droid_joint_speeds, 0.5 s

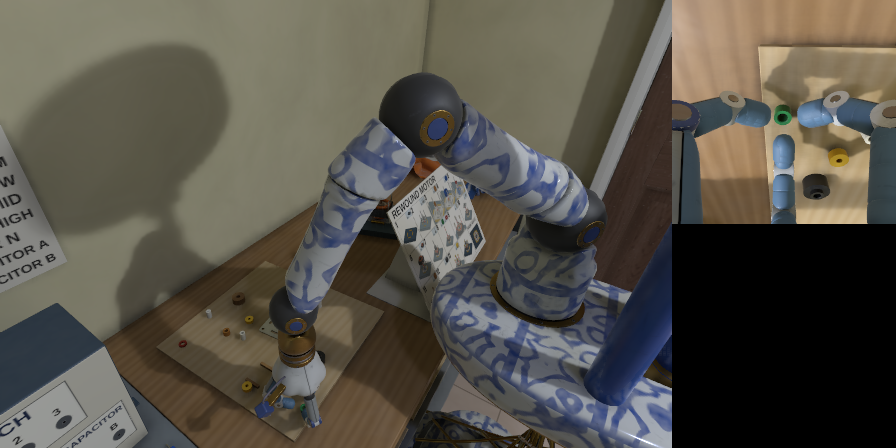R joints -51 50 -2 105 4 24 72, 352 344 26, 0 0 -100, 90 -44 0, 24, tips 0 -20 133, 17 10 132, -17 10 133. Torso joints 590. Base. Camera 64 634 681, 49 -69 -53, -82 -58 0

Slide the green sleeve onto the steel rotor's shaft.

[0.01, 0.07, 0.00, 0.00, 0.01, -0.07, -0.01, 0.83, 0.000, 0.000, 0.000, 0.000, 0.000, 0.000, 0.000, 0.000, 0.000, 0.000, 0.000, 0.000, 0.000]
